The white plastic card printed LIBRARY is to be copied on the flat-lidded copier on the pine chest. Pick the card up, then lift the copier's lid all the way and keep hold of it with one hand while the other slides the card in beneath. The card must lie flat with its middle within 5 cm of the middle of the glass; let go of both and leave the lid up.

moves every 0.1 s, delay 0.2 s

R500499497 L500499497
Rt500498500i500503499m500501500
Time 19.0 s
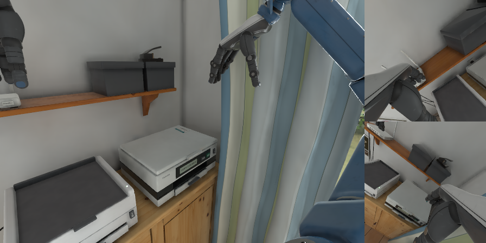C520 R547514396500600499429501570136t521485675i530648677m506649678r482650673l460647646e636531338 L405508349500600500572500431136t521515675i530352677m506351678r482350673l460353646e385486228

Rt500488495i500515492m500508495r500504498l500501499
Rt499477488i500527483m500520487r500509494l499508495
Rt502470480i500530475m500532477r500522485l498520485
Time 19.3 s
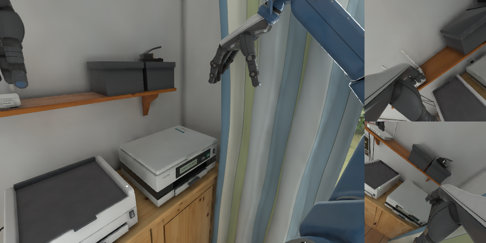C520 R547514396500600499429501570136t521484675i530649677m506649678r482650673l460647646e636531338 L405508349500600500572500431136t521515675i530352677m506351678r482350673l460353646e385486228

Rt501476481i500521479m500527477r500529477l496529474
Rt502486486i500510488m500515484r500521482
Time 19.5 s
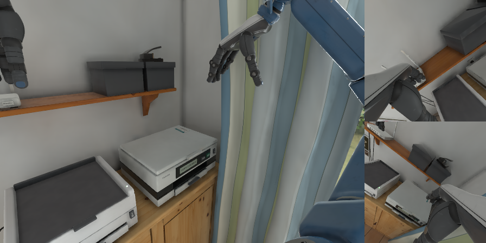C520 R547514396500600499429501570136t521472670i530663671m506658672r482654670l460647646e636531338 L405508349500600500572500431136t521515675i530352677m506351678r482350673l460353646e385486228

Rt497494493i500504494r500509490
Rt499498497r500506493l499505494
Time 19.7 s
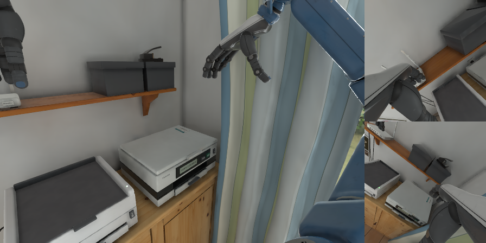C520 R547514396500600499429501570136t523453656i530680654m505680656r482672658l458666632e636531338 L405508349500600500572500431136t521515675i530352677m506351678r482350673l460353646e385486228

Rm500501499l499505494
R497506504500500502500i500501499l499505494 L508504499504501501500t500497501i500503501m500504500r500504500l500503501
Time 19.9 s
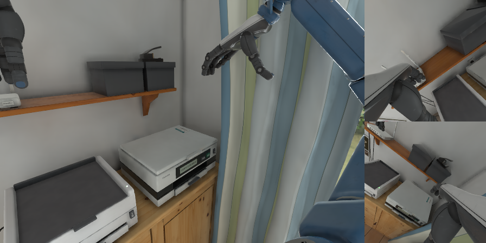C520 R547514396500600499429501570136t522448650i530683650m505684649r482681648l458673624e636531338 L405508349500600500572500431136t521515675i530352677m506351678r482350673l460353646e385486228

R493518514499499505500l498505493 L521512503509502502500t500493501i500507501m500507500r500507500l500505503
R488531525497499506500l499503496 L533521507513503503500t500490501i500510501m500510500r500510500l500507504
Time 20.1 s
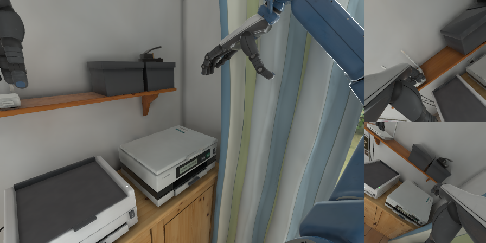C520 R547514396500600499429501570136t521447649i530684648m505685649r482685644l457675622e636531338 L405508349500600500572500431136t521515675i530352677m506351678r482350673l460353646e385486228

R486536532497499505500e487538528 L540527510514504503500t500490500i500510500m500510500r500510500
R484538535497499503500e492520515 L542531510514505504500t500490500i500509500m500511500r500511500l501506503
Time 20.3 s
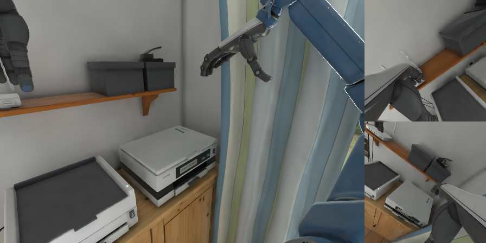C520 R545517399497600498428499570136t522447649i530684647m505685648r482686643l456678618e636536342 L408510350499600506571505430135t521512676i530355678m506355678r482354673l460356647e383487228

R483538533498499501500e494510509 L541533508513505504500t500490500i500510500m500511500r500511500l501506503
R485532526498500499500e492509511 L534529503511505503500t500490500i500510500m500511500r500511500l500508503
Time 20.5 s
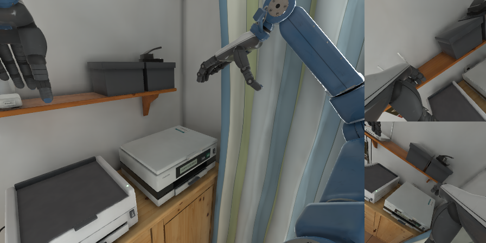C520 R542525406493600496428498569136t522447649i530684647m505685648r482686643l456679616e633545348 L416515353496599516569514429121t522505677i530363678m506362678r482361673l460360650e382488227

R488523518500501499500 L525522500508504502500t500489500i500510500m500510500r500510500l500509503
R490515514501502498500e490504511 L518516499506503501500t500489500i500510500m500510500r500510500l500507503
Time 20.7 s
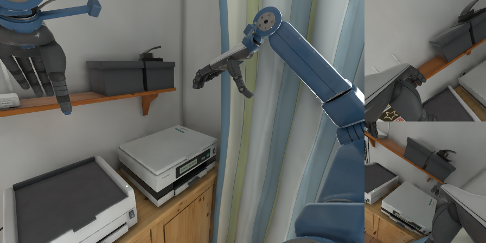C520 R538533412492599493427499569136t522447649i530685647m505685648r482686643l456680615e632547348 L424522356493597525566523428108t522498677i530369678m506369678r482368673l461364651e381489227

R490514513501502498500e491502510 L517516500505503501500t500489500i500511500m500511500r500510500l500508501e504505511
R491516516500502497500e492495507 L518517501506503501500t500490500i500511500m500511500r500511500l500509501e504504511
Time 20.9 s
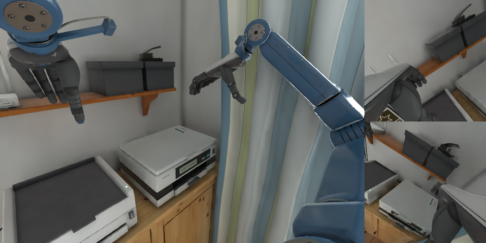C520 R535539417493599491427501569136t522447649i530685647m505685648r482686643l456680615e630549351 L430528357491595531563529428095t522492677i530376678m506376678r482375673l461370654e381490227

R492517519500502497500 L520518503506503502500t500490500i500511500m500511500r500511500l500510500
R493517520500503496500 L521519504506503502500t500491500i500511500m500511500r500511500l500509500
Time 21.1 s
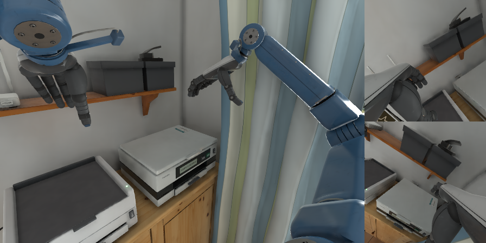C520 R534541420494599492428502570136t522447649i530685647m505685648r482686643l456680615e628549353 L433531358491593535561533428081t522485677i530383678m506382678r482382673l461375655e381490229

R493517520500503497500 L521518504506503502500t500491500i500511500m500511500r500511500l500510500
R493518521500504497500 L519517502506503501500t500491500i500506500m500505500r500505500l500510500
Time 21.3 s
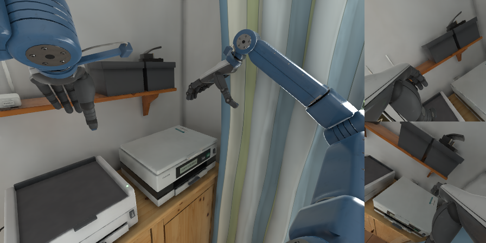C520 R532545425497600491429504571136t522447649i530685647m505685648r482686643l456680615e628546353 L437535360490592539559537428067t522479677i530390678m506390678r482389673l461382655e382490231

R492521524500505496500e489464498 L518517501506503501500t500491500i500506500m500505500r500505500l500510500
R491524528499506495500e483450496 L516515501506503501500t500497499i500505499r500504500l500508500
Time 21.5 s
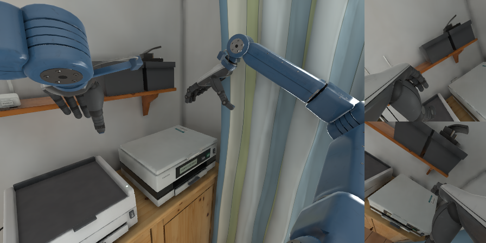C520 R531549429500599490431508572136t522447649i530685647m505685648r482686643l456680615e627539352 L441538361490590543557541429054t522473677i530397678m506397678r482396673l461388655e383491233

R491527530499507496500e478454500 L510509500504502501500t500501500i500502500m500501500r500501500l500500499
R492530532500507498500e476474509 L503503498502501500500t500499500m500502500r500501500l500501500
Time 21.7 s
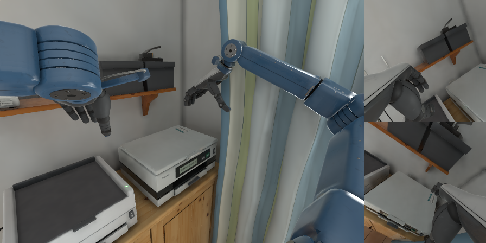C520 R529553433502599489432510573136t522447649i530685647m505685648r482686643l456680615e625532351 L444541362490588546556543429048t522469677i530400678m506399678r482398673l461393655e383493235

R492534534500506499500 L500499498t500493499i500503499m500502499l500501500
R491536536501505500500 Lt501480495i500511497m500506498
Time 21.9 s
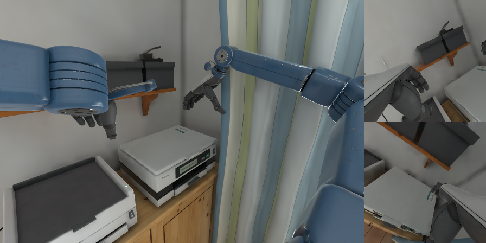C520 R527560441507599486437515576136t522447649i530685647m505685648r482686643l456680615e620522351 L448545363489586550554547430043t522467676i530404678m506401678r482401673l461398655e383494237

R490536536 Lt500500501i500499500m499500500r500501500
R488535536504501502500 Lm500499501
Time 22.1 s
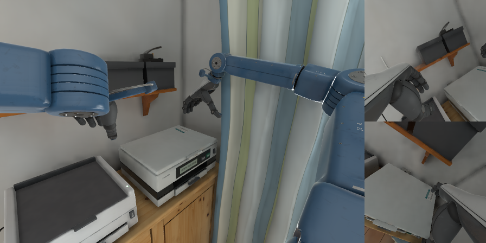C520 R526567448508598484440517578136t522447649i530685647m505685648r482686643l456680615e615519354 L448545363490586550554547430040t522465676i530403678m506403678r482401673l461398655e384494238

R485534535506499503500 Lt499510503i500494502
R483531534507498503500
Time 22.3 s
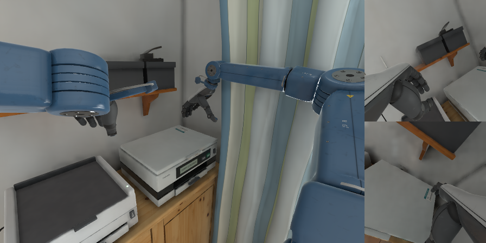C520 R524575456508598483442518580136t522447649i530685647m505685648r482686643l456680615e610518358 L448545363490586550554547430026t522454674i530409676m506405677r482402673l461399655e384494238

R483525529508498503500
R485519524508498503500
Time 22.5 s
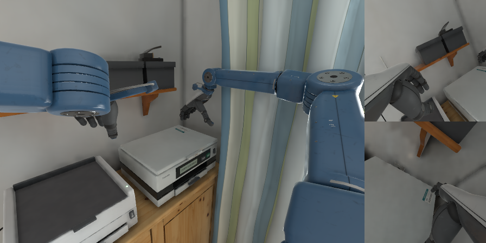C520 R521583463507599485441516579136t522447649i530685647m505685648r482686643l456680615e605520361 L448545363490586550554547430039t521464677i530403678m506403678r482402673l461399655e384494237

R490510514
R496502504504500501500
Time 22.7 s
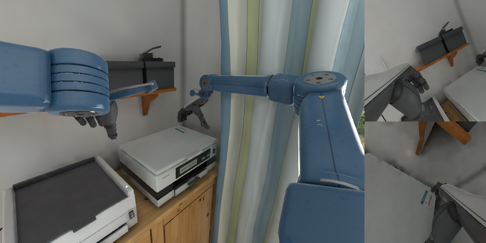C520 R517589471506599489440512579136t522447649i530685647m505685648r482686643l456680615e600521365 L448545363490586550554547430040t521464677i530403678m506403678r482402673l461399655e384494237

hold
hold
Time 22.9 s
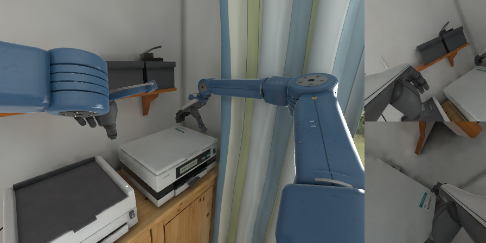C520 R515592475505600492439509578136t522447649i530685647m505685648r482686643l456680615e598522367 L448545363490586550554547430040t521464677i530403678m506403678r482402673l461399655e384494237

hold
hold
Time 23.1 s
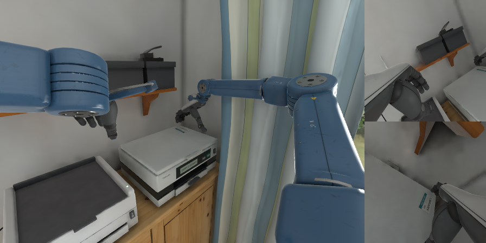C520 R515592475505600493439508579136t522447649i530685647m505685648r482686643l456680615e599522366 L448545363490586550554547430040t521464677i530403678m506403678r482402673l461399655e384494237

R499498497
R499497496 L499499497
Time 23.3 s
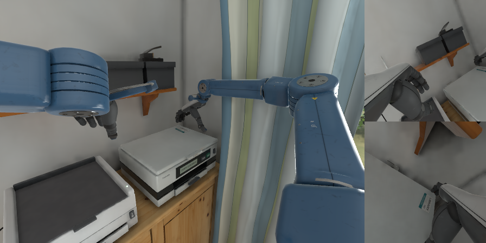C520 R515592475505600494439507579136t522447649i530685647m505685648r482686643l456680615e599522367 L448544363490586550554547430040t521464677i530403678m506403678r482402673l461399655e384494237

hold
hold
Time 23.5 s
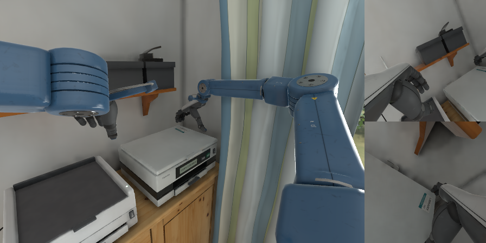C520 R515592475505600494439507579136t522447649i530685647m505685648r482686643l456680615e598522367 L448544363490586550554547430040t521464677i530403678m506403678r482402673l461399655e384494237

R501497496
hold
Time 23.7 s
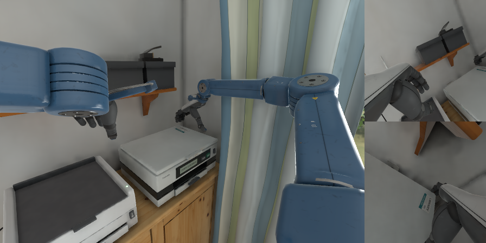C520 R515592475505600495439507579136t522447649i530685647m505685648r482686643l456680615e599522366 L448545363490586550554547430040t521464677i530403678m506403678r482402673l461399655e384494237

hold
hold
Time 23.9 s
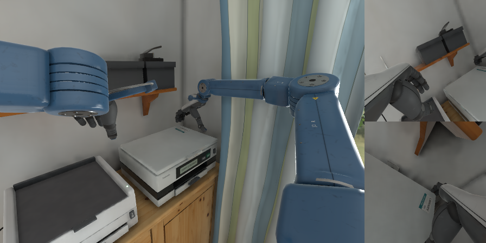C520 R515592475505600495439507579136t522447649i530685647m505685648r482686643l456680615e599522366 L448544362490586550554547430040t521464677i530403678m506403678r482402673l461399655e384494237

hold
hold
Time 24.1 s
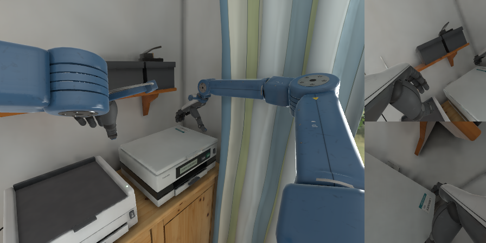C520 R515591475505600495439507579136t522447649i530685647m505685648r482686643l456680615e599522366 L448544363490586550554547430040t521464677i530403678m506403678r482402673l461399655e384494237

hold
hold
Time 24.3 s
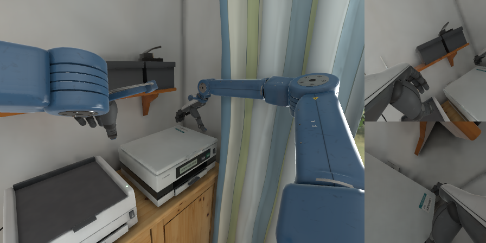C520 R515591475505600494439507579136t522447649i530685647m505685648r482686643l456680615e599522366 L448544363490586550554547430040t521464677i530403678m506403678r482402673l461399655e384494237

hold
hold
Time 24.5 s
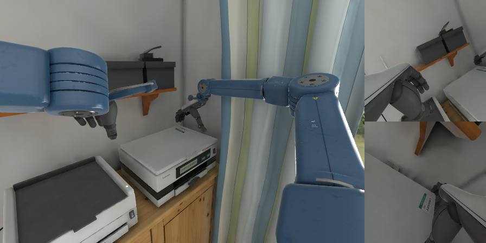C520 R515591475505600494439507579136t522447649i530685647m505685648r482686643l456680615e599522366 L448544363490586550554547430040t521464677i530403678m506403678r482402673l461399655e384494237

hold
hold
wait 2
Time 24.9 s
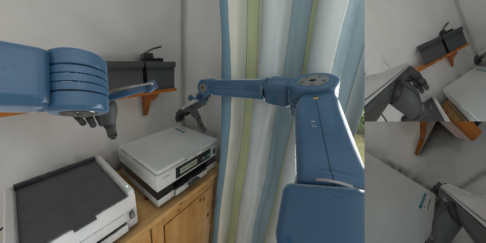C520 R515591475505600494439507579136t522447649i530685647m505685648r482686643l456680615e599522366 L448544363490586550554547430040t521464677i530403678m506403678r482402673l461399655e384494237

hold
R496505502503499497500
R492512507505498494500
R490517508505497493500
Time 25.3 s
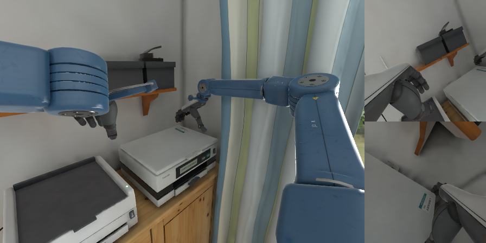C520 R515591475505600494439507579136t522447649i530685647m505685648r482686643l456680615e599522366 L448544363490586550554547430040t521464677i530403678m506403678r482402673l461399655e384494237

R491517507505498495500
R495515503503499497500 L499499498
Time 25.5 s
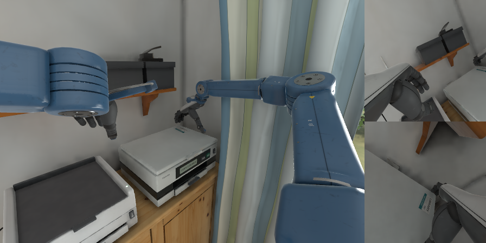C520 R514593476507600497438507578136t522447649i530685647m505685648r482686643l456680615e596521367 L448544363490586550554547430040t521464677i530403678m506403678r482402673l461399655e383494237

R499512499
R502509497
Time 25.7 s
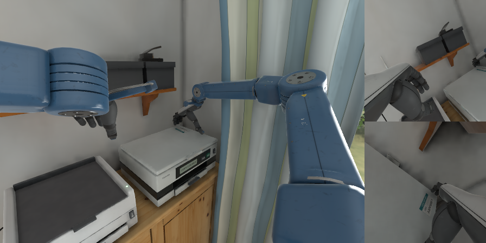C520 R512598479513599501437508577136t522447649i530685647m505685648r482686643l456680615e592520369 L448544363490586550554547430040t521464677i530403678m506403678r482402673l461399655e384494237

R502507497
R502506496
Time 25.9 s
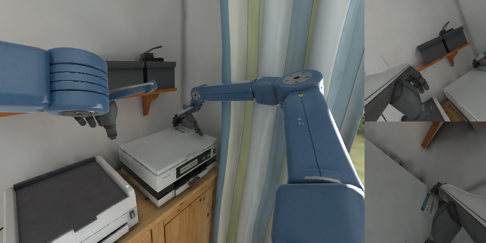C520 R512601480514599501437508577136t522447649i530685647m505685648r482686643l456680615e592520369 L448545363490586550554547430040t521464677i530403678m506403678r482402673l461399655e384494237

R501504497
R501503498499500499500m501498502
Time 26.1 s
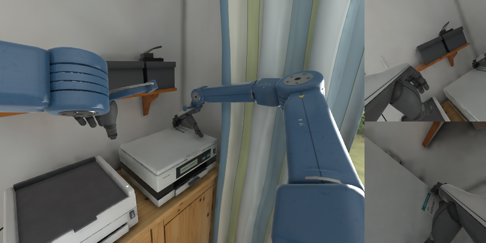C520 R512602480513599503437506577136t522447649i530685647m505686647r482686643l456680615e593521369 L448544362490586550554547430040t521464677i530403678m506403678r482402673l461399655e384493237

Ri500498501m501497502
Rm501497502
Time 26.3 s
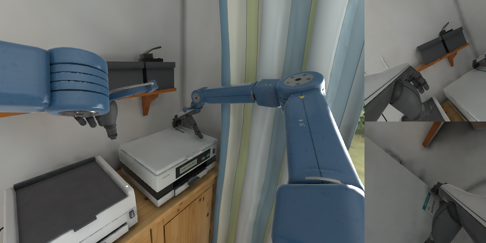C520 R511602480512599503437505577136t522447649i530686646m505687647r482686643l456680615e592521370 L448544363490586550554547430040t521464677i530403678m506403678r482402673l461399655e384494237

Ri500499501m501497503
R507501490i500499501
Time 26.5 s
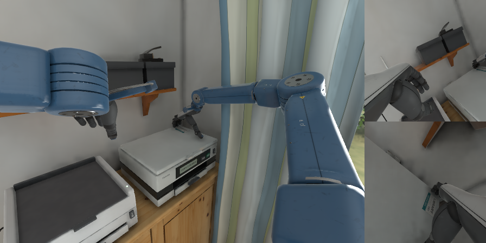C520 R511603480512599504437504577136t522447649i530685647m505686647r482686643l456680615e593522370 L448544363490586550554547430040t521464677i530403678m506403678r482402673l461399655e384494238

R514499480498501498500e508496494
R520499472498502498500e517497490
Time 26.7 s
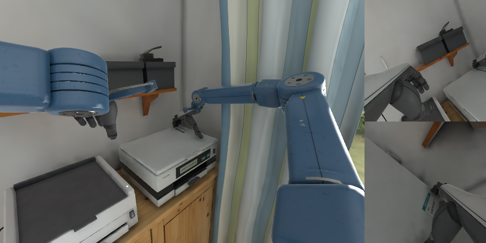C520 R511602480512599504437504577136t522447649i530684647m505686647r482686643l456680615e593522369 L448544363490586550554547430040t521464677i530403678m506403678r482402673l461399655e384494237

R522499468498503498500
R522499467497504498500m500496502
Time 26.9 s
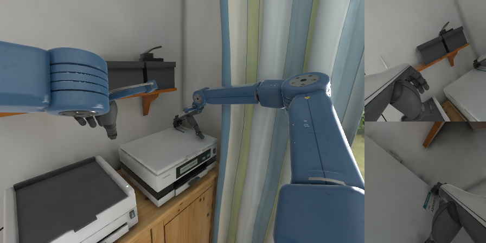C520 R513602479512599504437504577136t522447649i530685647m506687648r482686643l456680615e597521367 L448545363490586550554547430040t521464677i530403678m506403678r482402673l461399655e384494237

R521499468497504498500
R520499469497503498500i500501500
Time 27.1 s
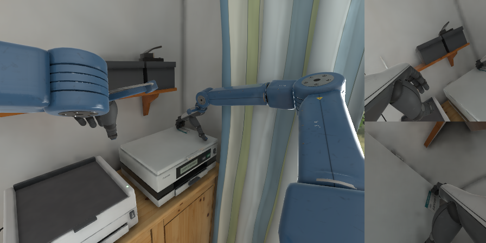C520 R518603472512599505439504579136t522447649i530684647m506686649r482686643l456680615e604522363 L448545362490586550554547430040t521464677i530403678m506403678r482402673l461399655e384494237

R519500469497503498500e514494486
R519500469497504498500e510485484
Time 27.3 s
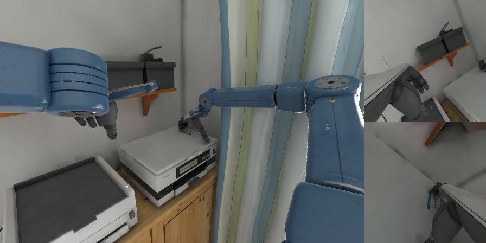C520 R521602466512599504441504581136t522447649i530684648m506684649r482686643l456680615e610523360 L448544363490586550554547430040t521464677i530403678m506403678r482402673l461399655e383494237

R519500468498504497500m500498501e509483483
R517500468498503497500e509488485
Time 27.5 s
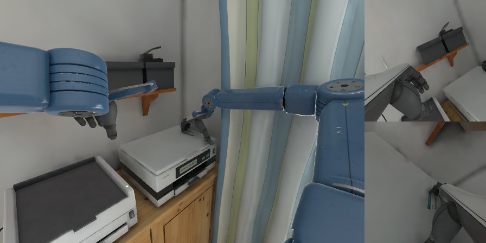C520 R524602462511599503442504581136t522447649i530685648m506684649r482686643l456680615e615524357 L448544363490586550554547430040t521464677i530403678m506403678r482402673l461399655e383494237

R516500470497503498500e507489487
R512500479
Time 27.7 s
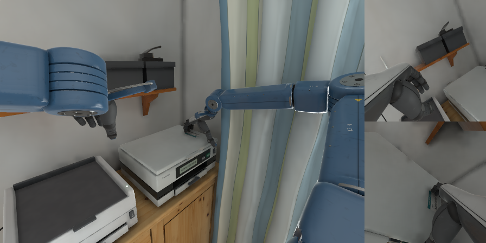C520 R528602455512599503445504583136t522447649i530685647m506685649r482686643l456680615e618520351 L448544363490586550554547430040t521464677i530403678m506403678r482402673l461399655e383494237

R507500489i500499500m500499501
hold
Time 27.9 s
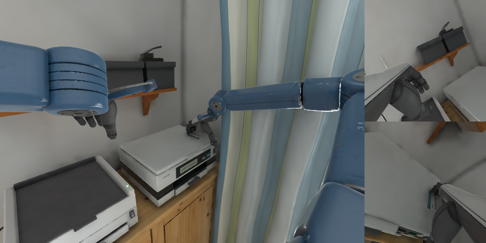C520 R532602449512599503447504584136t522447649i530685647m506685649r482686643l456680615e622516347 L448544363490586550554547430040t521464677i530403678m506403678r482402673l461399655e384494237

hold
hold
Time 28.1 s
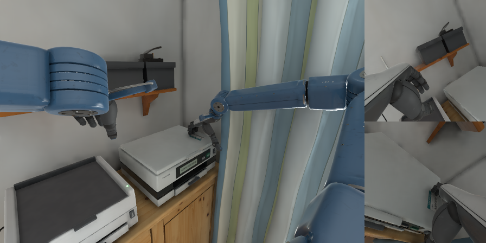C520 R533602447512599502447504585136t522447649i530685647m506685649r482686643l456680615e622515346 L448544363490586550554547430040t521464677i530403678m506403678r482402673l461399655e384494238

R500501493498505499500m500499501
R501501489498509499500
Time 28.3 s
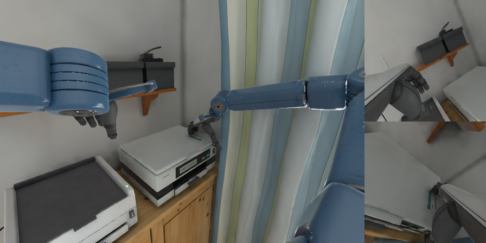C520 R533602447512599502447505585136t522447649i530684647m506685648r482686643l456680615e622515346 L448544363490586550554547430040t521464677i530403678m506403678r482402673l461399655e383494238

R501501486498512498500m499499501
R501501485498512499500m499498501
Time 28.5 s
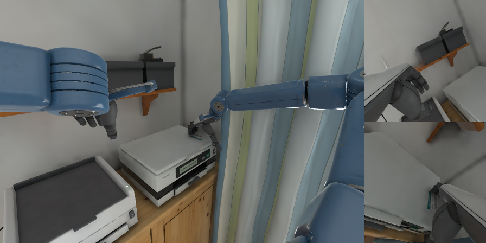C520 R533602447512599502449505586136t522447649i530684647m506686648r482686643l456680615e622515345 L448544363490586550554547430040t521464677i530403678m506403678r482402673l461399655e384494237

R500501485498512499500
R500501486498512499500m499497502
